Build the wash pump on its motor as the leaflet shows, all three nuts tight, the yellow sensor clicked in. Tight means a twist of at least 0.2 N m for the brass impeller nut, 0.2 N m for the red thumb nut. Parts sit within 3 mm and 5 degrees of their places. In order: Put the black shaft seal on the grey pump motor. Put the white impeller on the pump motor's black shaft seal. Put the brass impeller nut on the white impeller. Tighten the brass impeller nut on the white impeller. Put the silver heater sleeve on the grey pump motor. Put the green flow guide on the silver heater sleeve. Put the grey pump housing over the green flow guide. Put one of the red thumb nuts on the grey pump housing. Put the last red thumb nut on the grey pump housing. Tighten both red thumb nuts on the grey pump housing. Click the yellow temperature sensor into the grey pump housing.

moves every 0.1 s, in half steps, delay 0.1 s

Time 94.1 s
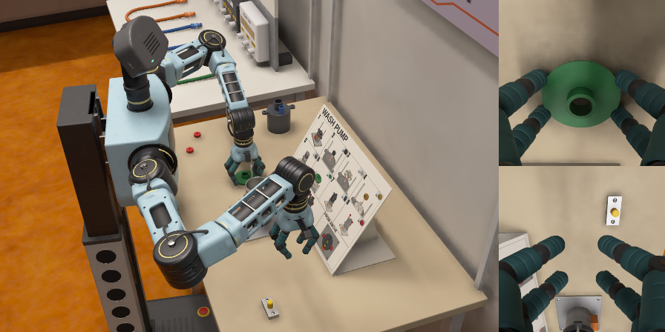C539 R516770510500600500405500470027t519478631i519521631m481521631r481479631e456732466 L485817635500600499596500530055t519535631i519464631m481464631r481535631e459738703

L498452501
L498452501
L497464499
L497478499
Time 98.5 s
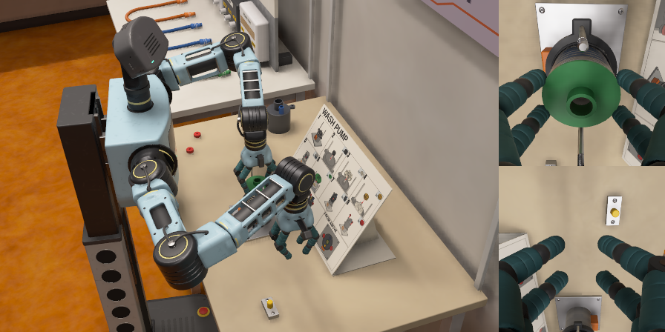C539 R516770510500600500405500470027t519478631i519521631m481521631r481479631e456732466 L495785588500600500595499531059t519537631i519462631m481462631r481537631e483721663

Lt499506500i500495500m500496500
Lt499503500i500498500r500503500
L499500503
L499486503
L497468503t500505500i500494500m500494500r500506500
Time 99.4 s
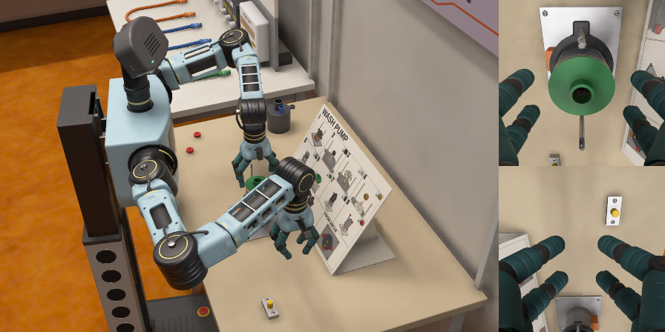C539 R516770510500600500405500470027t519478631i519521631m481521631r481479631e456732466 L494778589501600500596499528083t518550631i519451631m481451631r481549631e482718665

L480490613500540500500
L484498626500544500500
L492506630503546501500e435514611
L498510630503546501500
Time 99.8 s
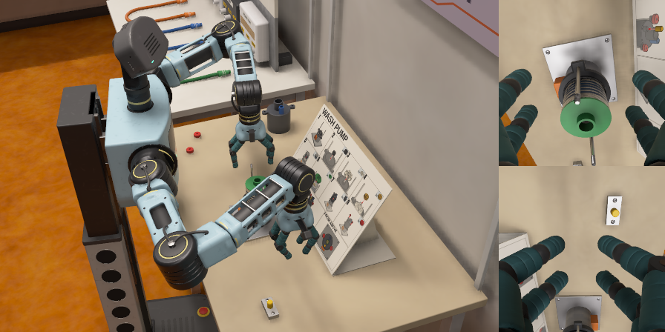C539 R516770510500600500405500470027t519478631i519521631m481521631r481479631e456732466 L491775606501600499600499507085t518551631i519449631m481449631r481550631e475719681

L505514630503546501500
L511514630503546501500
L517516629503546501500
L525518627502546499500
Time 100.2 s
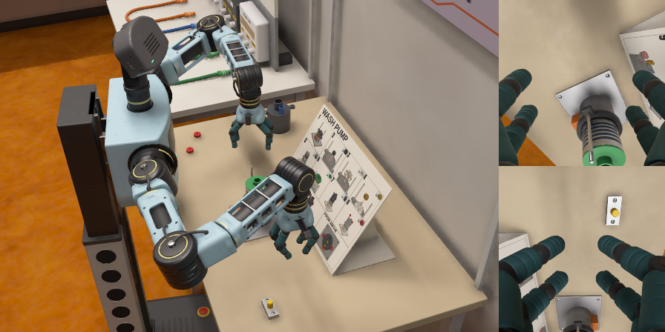C539 R516770510500600500405500470027t519478631i519521631m481521631r481479631e455732466 L492776628501600499598499479085t518551631i519449631m481449631r481550631e461723699

L530518625502546499500
L534520624502546499500
L536518623502544499500
L541520624504544499500
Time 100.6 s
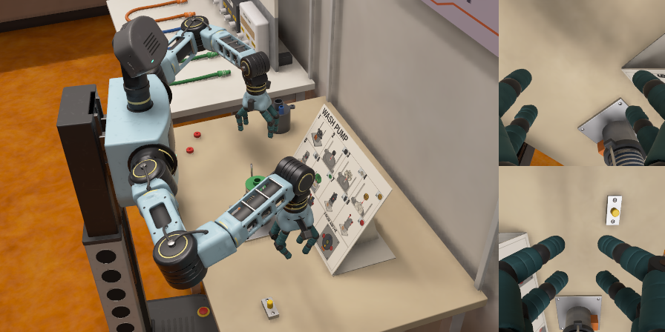C539 R516770510500600500405500470027t519478631i519521631m481521631r481479631e456732466 L497779649500600499588499453085t518551631i519449631m481449631r481550631e448728709

L544518622504546499500e463506515
L546518622504546499500
L550518620502546499500
L549518618502546499500
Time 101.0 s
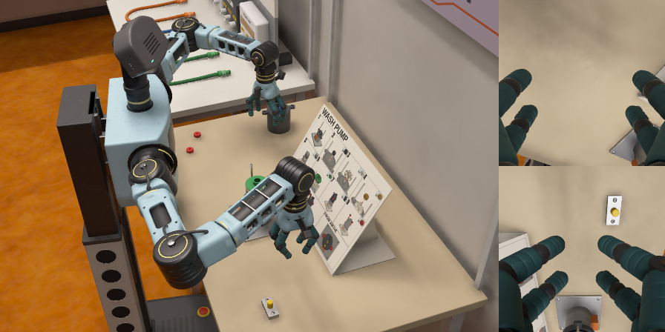C539 R516770510500600500405500470027t519478631i519521631m481521631r481479631e456732466 L505782670500600499573499431085t518551631i519449631m481449631r481550631e440730712

L549518618502546499500
L549516618503546497500
L544514616503544497500
L540512609503540497500
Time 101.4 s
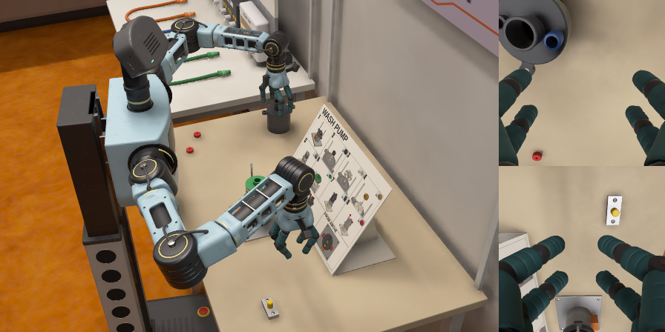C539 R516770510500600500405500470027t519478631i519521631m481521631r481479631e456732466 L513784690500600499551499414085t518551631i519449631m481449631r481550631e440731713

L528510588502532499500
L518508564502524499500
L508504535
L503502516
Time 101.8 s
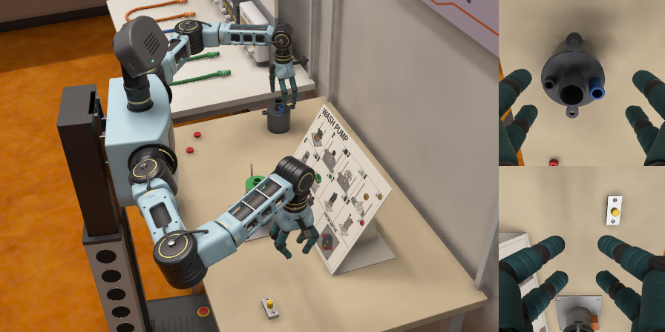C539 R516770510500600500405500470027t519478631i519521631m481521631r481479631e456732466 L519786706500600499533499405085t518551631i519449631m481449631r481550631e443732712

hold
hold
hold
L490516497
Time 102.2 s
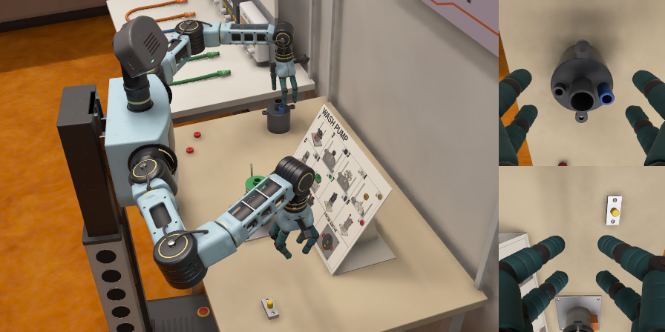C539 R516770510500600500405500470027t519478631i519521631m481521631r481479631e456732466 L520786708500600500530499405085t518551631i519449631m481449631r481550631e443732711

L484530495
L474546492
L471554491
L477554493
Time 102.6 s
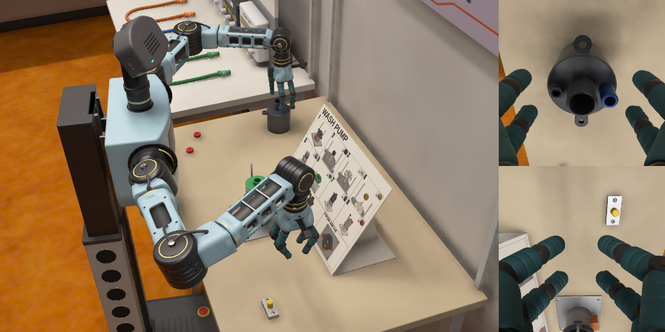C539 R516770510500600500405500470027t519478631i519521631m481521631r481479631e456732466 L517791708500600500530500405085t518551631i519449631m481449631r481550631e441733712

L486548496
L493542498
L496540499
L497536499e504502501
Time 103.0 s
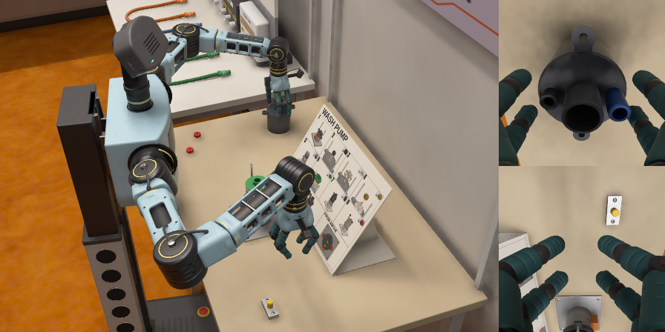C539 R516770510500600500405500470027t519478631i519521631m481521631r481479631e456732466 L515799707500600500530500405085t518551631i519449631m481449631r481550631e439736713

L498532501e504500499
L498520501
hold
L497504499
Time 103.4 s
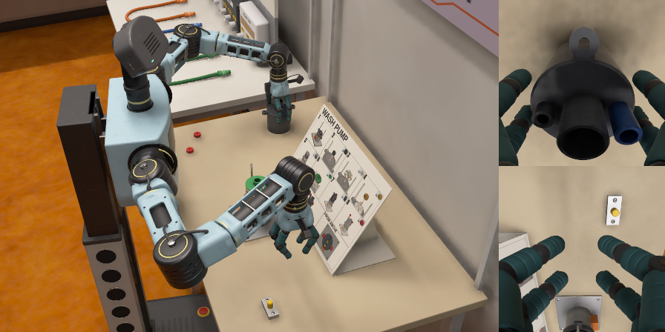C539 R516770510500600500405500470027t519478631i519521631m481521631r481479631e456732466 L515804707500600500530500405085t518551631i519449631m481449631r481550631e440736713

hold
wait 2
L498500501502502499500t500494500i500505500m500505500r500495500
hold
Lt500494500i500505500m500505500r500495500
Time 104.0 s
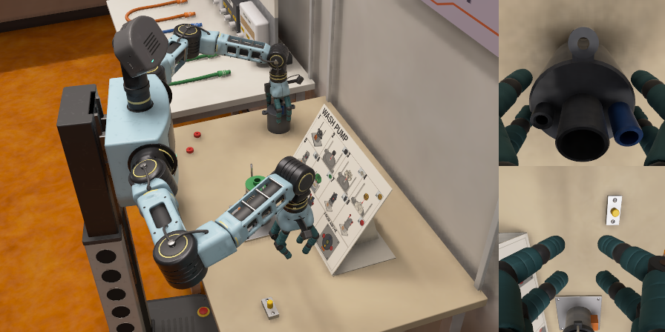C539 R516770510500600500405500470027t519478631i519521631m481521631r481479631e456732466 L515804707500600500530500405080t518548631i519451631m481451631r481549631e439736713

Lt500495500i500505500m500505500r500495500
Lt500494500i500505500m500505500r500495500
Lt500500501i500505500m500501500r500499500
Lt500492500i500513500m500513500r500488500
Lt500483498i500526497m500527497r500474497
Lt500475496i500536493m500537493r500463493
hold
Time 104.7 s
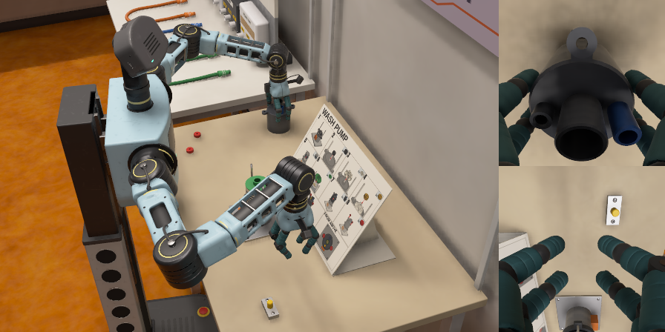C539 R516770510500600500405500470027t519478631i519521631m481521631r481479631e456732466 L515804707500600500529500404069t519542631i519457631m481456631r481543631e439736713

L497490499
L497478499i500536493
L498460501
L500450500
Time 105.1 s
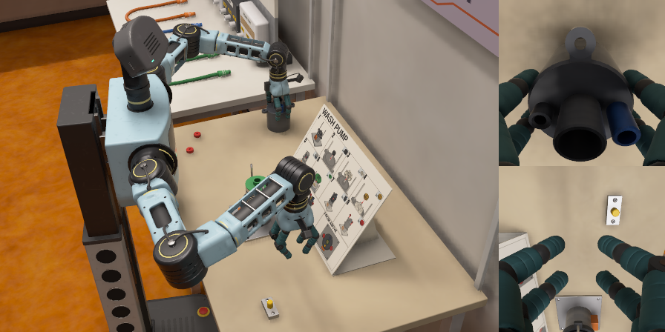C539 R516770510500600500405500470027t519478631i519521631m481521631r481479631e456732466 L515802707500600501530500404068t519541631i519457631m481456631r481542631e439736713

L499452498
L499462498
L497480499
hold
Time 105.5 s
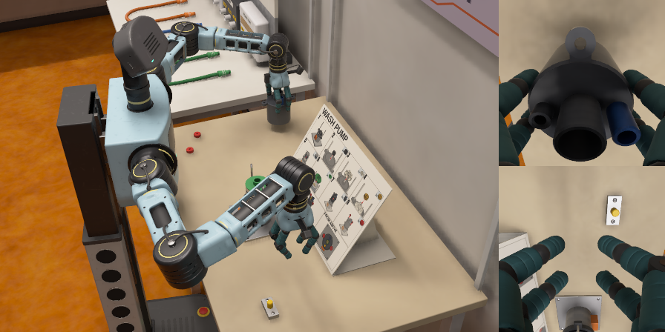C539 R516770510500600500405500470027t519478631i519521631m481521631r481479631e456732466 L515794707501600500530500404068t519541631i519457631m481456631r481542631e438734713

hold
hold
L496494482500494500500
L491488463500486500500
L487478431500474500500
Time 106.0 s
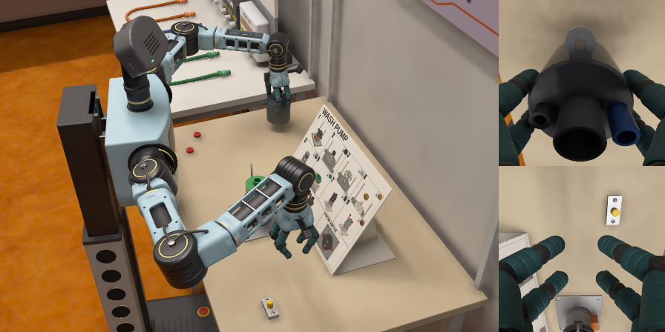C539 R516770510500600500405500470027t519478631i519521631m481521631r481479631e456732466 L514794706500600500531500405068t519541631i519457631m481456631r481542631e438734713

L483468407500466500500
L480460388498460501500
L477456379498456501500
L476452375498454501500e528476488
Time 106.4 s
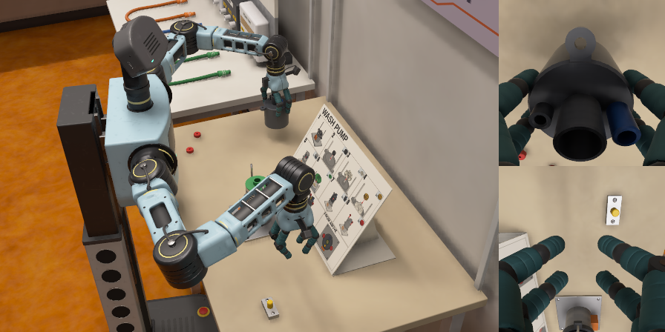C539 R516770510500600500405500470027t519478631i519521631m481521631r481479631e456732466 L512788690501600501550500413068t519541631i519457631m481456631r481542631e438733713

L476450375498452501500
L476448375498454501500
L476448375499454503500
L476448375499454503500
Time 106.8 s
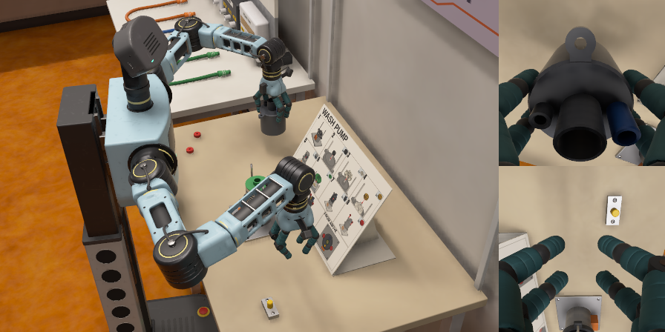C539 R516770510500600500405500470027t519478631i519521631m481521631r481479631e456732466 L508779668501600501572500430068t519541631i519457631m481456631r481542631e443729711

L478446374499452503500
L478446374498454501500
L476448375498454501500e563458449
L476448375498454501500e564454440
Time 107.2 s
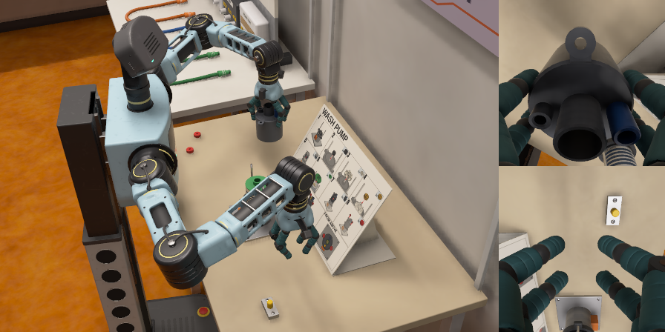C539 R516770510500600500405500470027t519478631i519521631m481521631r481479631e456732466 L505770647500600501588500453068t519541631i519457631m481456631r481542631e454724705

L476450375498454501500e563452432
L476452375498454501500e561452424
L475454373498454501500
L475458371498452501500
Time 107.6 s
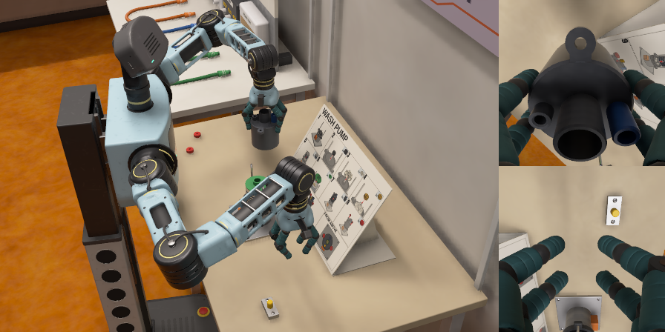C539 R516770510500600500405500470027t519478631i519521631m481521631r481479631e456732466 L501761626500600501598500478068t519541631i519457631m481456631r481542631e465716694

L474462369498452501500
L476474369498454501500
L476488371498454501500
L478516387498456501500
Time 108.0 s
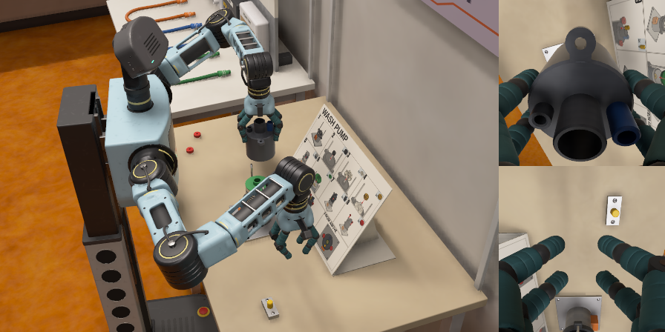C539 R516770510500600500405500470027t519478631i519521631m481521631r481479631e456732466 L497755603500600501600500506068t519541631i519457631m481456631r481542631e473709677

L481542409497460499500
L487556445496472499500
L493552475496482499500
L496534495
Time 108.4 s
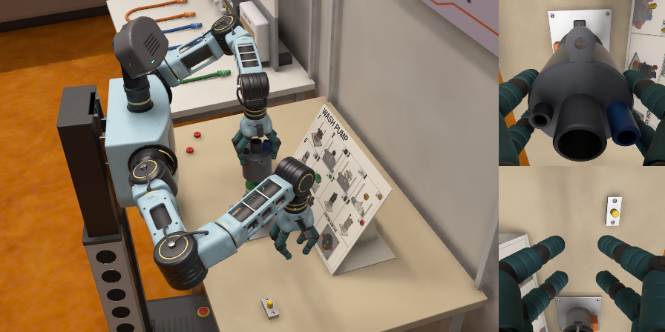C539 R516770509500600500405500470027t519478631i519521631m481521631r481479631e456732466 L495762589499600501596500528068t519541631i519457631m481456631r481542631e478707663

hold
hold
hold
L498516501
L498532501500502500500i501536493m501537493r501466493
